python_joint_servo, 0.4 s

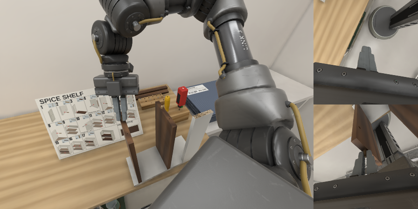R joints 131 36 -107 122 -62 47 47, 378 -170 334, -26 23 -94, -67 -74 0, 6. L joints 149 59 -122 123 -72 46 -120, 383 320 360, -4 -34 -94, -99 15 -1, 0. Torso joints 781. Base. Head -44 42. Camera 109 -58 624, 54 -52 -67, -69 -72 0
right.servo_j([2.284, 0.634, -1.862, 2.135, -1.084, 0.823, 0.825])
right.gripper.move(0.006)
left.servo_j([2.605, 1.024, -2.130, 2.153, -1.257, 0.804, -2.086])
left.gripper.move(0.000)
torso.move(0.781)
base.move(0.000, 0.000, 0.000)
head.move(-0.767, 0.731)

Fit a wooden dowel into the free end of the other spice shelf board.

right.servo_j([2.283, 0.629, -1.863, 2.133, -1.089, 0.826, 0.824])
right.gripper.move(0.021)
left.servo_j([2.606, 1.025, -2.129, 2.154, -1.258, 0.805, -2.085])
head.move(-0.765, 0.731)
